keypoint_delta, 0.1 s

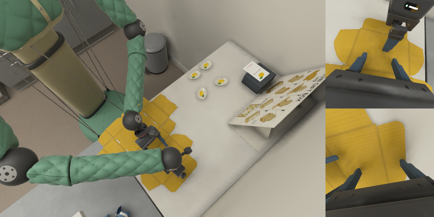R -41 938 138, 0 100 0, 73 0 -68, 110. L -105 934 218, 51 71 -48, -69 0 -73, 70. Base. Camera 967, -9 90 43, 100 10 0

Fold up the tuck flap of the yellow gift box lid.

R503504502502500500501499500 L501505499 B500500500
